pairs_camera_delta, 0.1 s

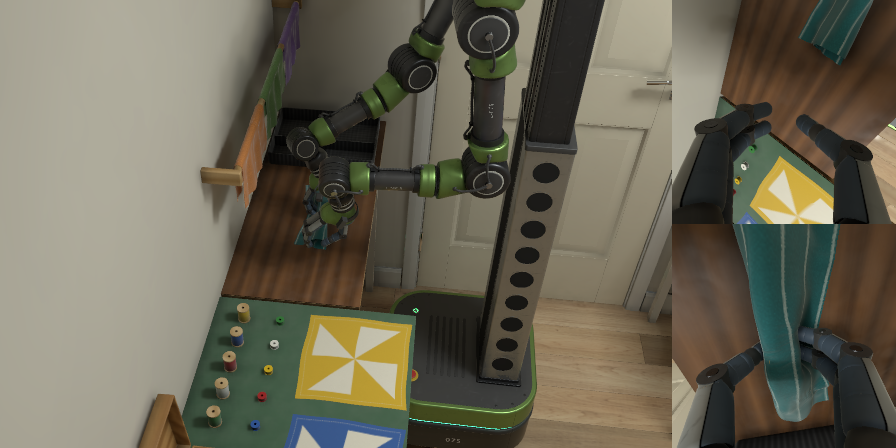R -37 -35 2231, -9 73 68, -99 -16 4, 22, tips 0 -20 144, 12 20 146, -12 19 146. L -46 41 2010, -47 61 64, 87 17 47, 26, tips 0 22 145, 12 -21 146, -12 -21 146. Base. Camera 1506, 0 -74 -68

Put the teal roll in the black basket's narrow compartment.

R: position x=-1 y=-10 z=-9 rotation rx=+0.6 ry=-0.6 rz=+1.1 grip=-15 thumb thumb_x=+0 thumb_y=+5 thumb_z=-2 index index_x=+0 index_y=-6 index_z=-1 middle middle_x=+0 middle_y=-5 middle_z=-1 | L: position x=+0 y=+0 z=+0 grip=+1 thumb thumb_x=+0 thumb_y=+0 thumb_z=+0 index index_x=+0 index_y=-1 index_z=+0 middle middle_x=+0 middle_y=+0 middle_z=+0 | base forward=+0 left=+0 turn_left=+0.0
